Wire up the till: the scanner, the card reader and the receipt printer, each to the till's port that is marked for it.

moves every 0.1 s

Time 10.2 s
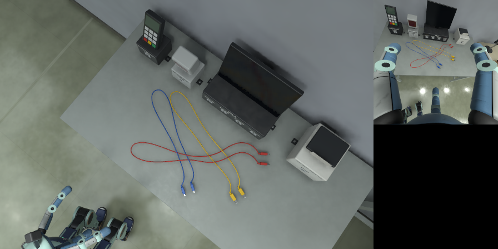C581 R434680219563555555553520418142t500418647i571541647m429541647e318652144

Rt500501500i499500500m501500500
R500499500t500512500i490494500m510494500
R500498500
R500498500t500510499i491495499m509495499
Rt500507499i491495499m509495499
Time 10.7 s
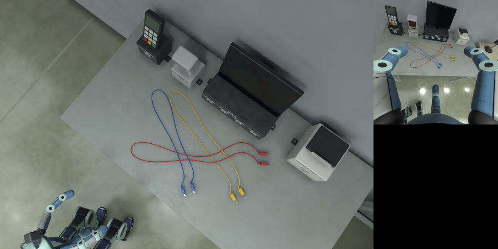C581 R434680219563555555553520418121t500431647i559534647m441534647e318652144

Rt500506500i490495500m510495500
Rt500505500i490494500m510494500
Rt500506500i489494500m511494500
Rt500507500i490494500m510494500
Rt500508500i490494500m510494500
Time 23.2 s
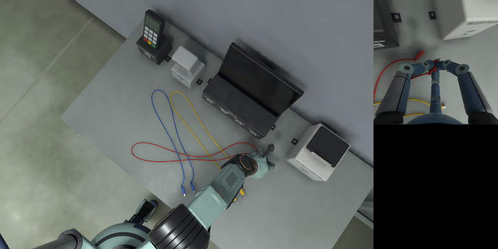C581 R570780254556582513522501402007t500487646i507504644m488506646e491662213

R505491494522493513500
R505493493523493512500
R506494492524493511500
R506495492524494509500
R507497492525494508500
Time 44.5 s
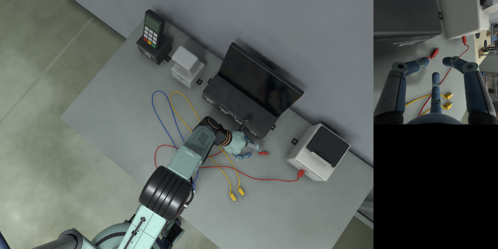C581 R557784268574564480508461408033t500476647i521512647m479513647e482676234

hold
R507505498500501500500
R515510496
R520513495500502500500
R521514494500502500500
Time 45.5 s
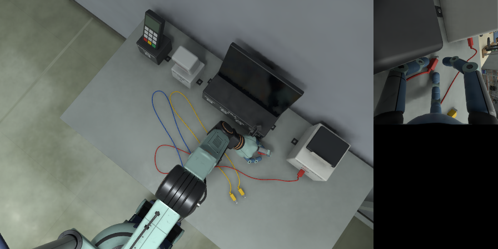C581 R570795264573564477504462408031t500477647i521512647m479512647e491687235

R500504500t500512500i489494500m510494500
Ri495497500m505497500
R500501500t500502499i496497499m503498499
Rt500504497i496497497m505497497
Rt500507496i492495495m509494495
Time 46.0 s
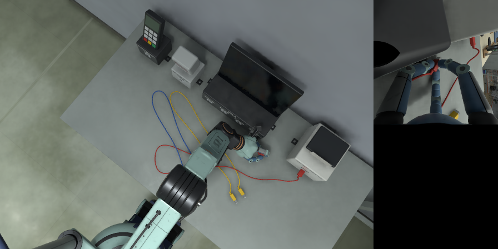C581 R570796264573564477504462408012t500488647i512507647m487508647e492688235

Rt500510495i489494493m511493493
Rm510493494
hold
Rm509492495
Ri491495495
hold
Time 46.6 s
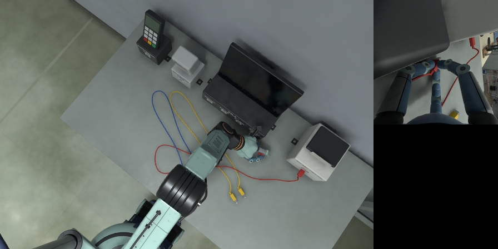C581 R570795264573564477504462408009t500489646i510506646m489508646e491688235

hold
hold
R500498500
R499496500
R497493497i493496496m509491494
R496491494
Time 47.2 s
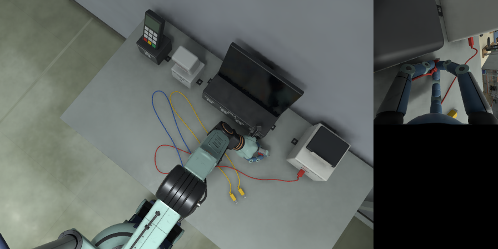C581 R569794264573564477505462408007t500489646i508505644m489508646e491686234

R495489493i496497498m509491494
R495488494
R496489495
R497490495m508490494
R498494497
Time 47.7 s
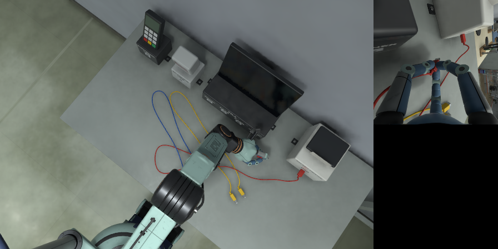C581 R567788261573564477505462408006t500489646i508505644m489507646e489680232

Ri493496496m510494494
hold
hold
R497489501503500500500
R492479504507499499500
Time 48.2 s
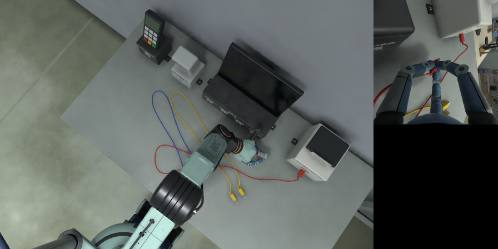C581 R567786261573565478505463407006t500489646i507505644m490508646e488677231

R481477512511497498500
R471482518514496499500
R468488520516496499500
R470494519517495499500
R474498517516494500500
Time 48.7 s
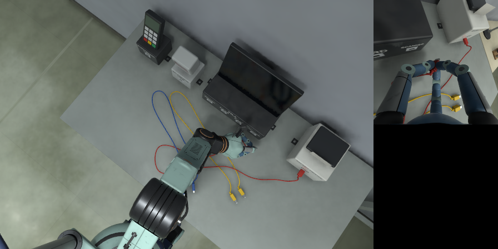C581 R552777271576565502511489401006t500489646i507505644m490508646e479666227

R477499514515494501500
R479499513515495501500
R480500512514495501500
R482500511514494501500
R483500511514493501500
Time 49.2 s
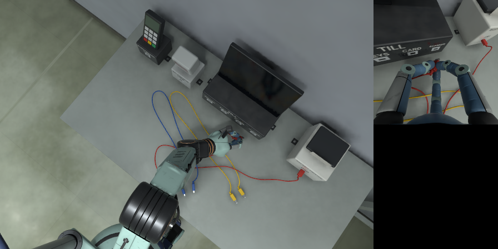C581 R542777278574562525521514403006t500489646i507505644m490508646e475662225

R482500511514493502500
R481500511515492503500
R481499511516491503500
R480500513517491503500
R477500515519489504500
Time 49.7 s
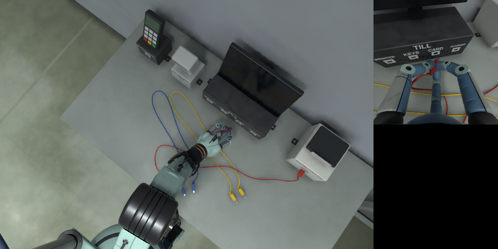C581 R530776286565553554534544417006t500489646i507505644m490508646e475662225

R474500518521488506500
R471500520522487507500
R468501521522486508500
R465500523521486509500
R462500526521487510500
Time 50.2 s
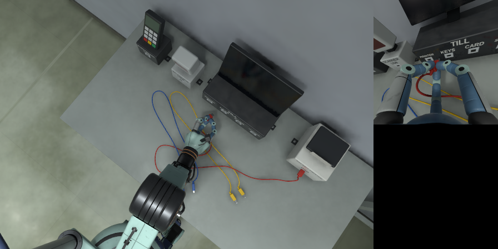C581 R513776298543533584542576450006t500489646i507505644m490508646e479670231

R461501528518488510500
R464504527514490509500
R475508521511492507500
R487512513507495505500
R495509506
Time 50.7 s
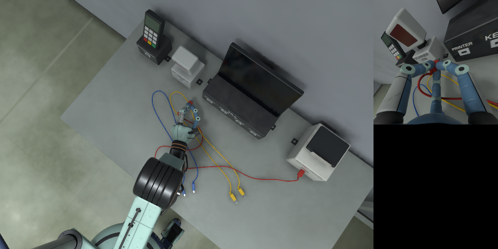C581 R497778310525516595536590475006t500489646i507505644m490508646e478682240

R499503501501499500500
hold
hold
R511508496
R522515491
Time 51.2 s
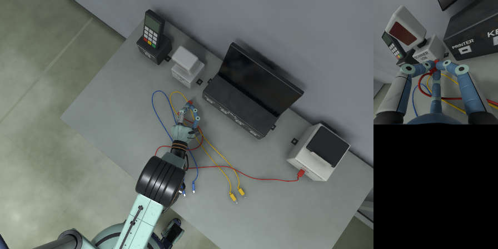C581 R496779310523515596535591477006t500489646i507505644m490508646e480685241

R529519489
R530519490
R524514497
R518508504
R510503504
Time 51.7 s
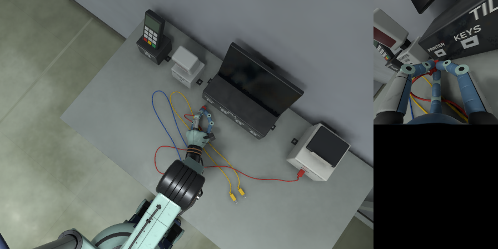C581 R511789307523515596535591477006t500489646i507505644m490508646e491693238

hold
R500500500
hold
hold
hold
R503499503500499500500
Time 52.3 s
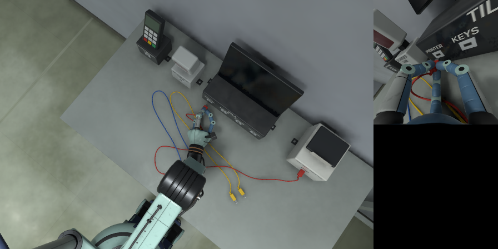C581 R512789308523515596535591477006t500489646i507505644m490508646e491693238

R507498507500498500500
R506499507
R504500505
R502501504
R501502504
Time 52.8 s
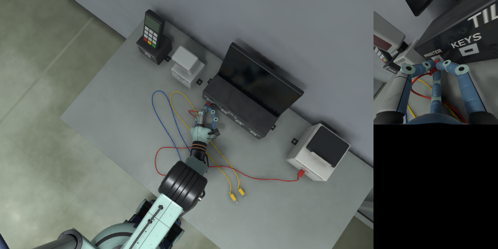C581 R514788311522515596535591478006t500489646i507505644m490508646e492694238

R500502503
R500502503
hold
hold
hold
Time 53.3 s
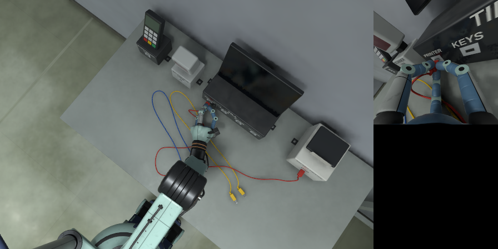C581 R514789312521515596535591478006t500489646i507505644m490508646e492694238

R501501502502500502500t500510495i492495495m511492493
R501501502503500503500t500514493i487492492m515489490
R501501503502500503500t500515492i487492491m516489489
R501501504
R501500504499502497500i487492491
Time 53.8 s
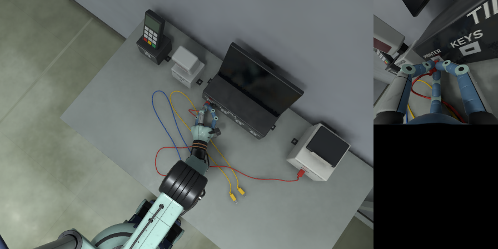C581 R515789312521514597532593480005t500490646i506504644m490508645e492695238

R501500504497504494500
R501500504496506494500
R500500504496509495500
R500501504498511497500
R500501503501512499500
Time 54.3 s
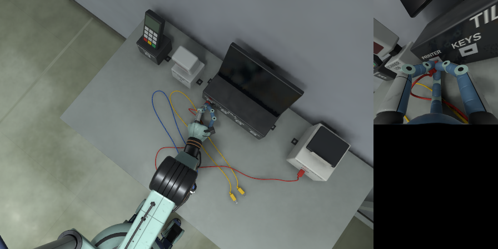C581 R515789312536517592535589470003t500490646i505504643m491509645e486693241

R500501503503513502500
R500501502504513504500
R500501502502511503500
R501501502501509501500
R501501501500506500500
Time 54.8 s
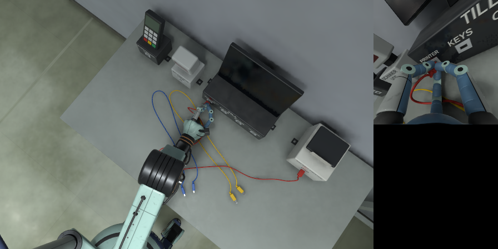C581 R515789312552515584526591468002t500490646i504503643m492509645e478694246

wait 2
Rt500516491i487492490m517486488
R502501502t500517490i485491489m518485487
Rt500518490
R503502503
R505503504
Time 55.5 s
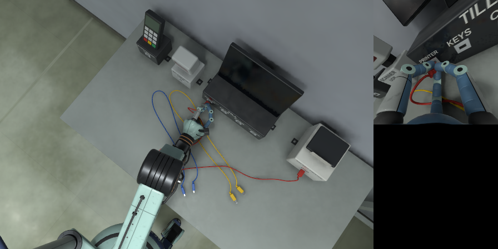C581 R515789312553515583525591467002t500490646i503503642m492509645e477694246

R505503505t500517490
R505503506
R505502506
R506502507
R506502508
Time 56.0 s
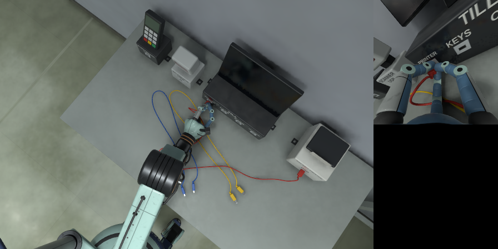C581 R516789313553515583525591467001t500490645i503503642m492509644e478695246

hold
Rt500518490i486491489m519484486
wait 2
R502501503t500516491i488492491m516485488
R501501502t500515492i489493492m515486489
R500500501t500514493i490493493m514487490
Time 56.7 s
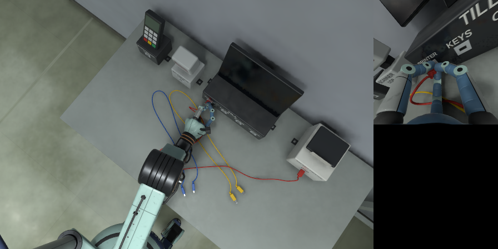C581 R516789314553515583525591467001t500490646i503503642m492509645e478695246

R500500500t500513493i491494494
R500500500m513487491
R499500499i491494494
Rt500513493i492494494m513488491
R499500499
Rm512488491
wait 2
Rt500511494i494495495m511490492
R500500500t500503497i501500499m504494496
Rt500495500i509505503m496499500
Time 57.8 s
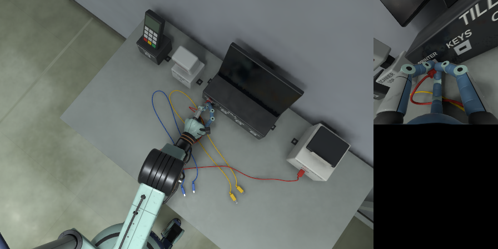C581 R516789313553515583525591467003t500489646i504503643m492510645e478694246

Rt500492501i512506504m492501501
R497499496498500501500t500492501i511506504m492500502
R494497493495500504500t500493501i509504502m489501502
R492495489493500506500i505503501m490502501
R492492486491500507500m495502500
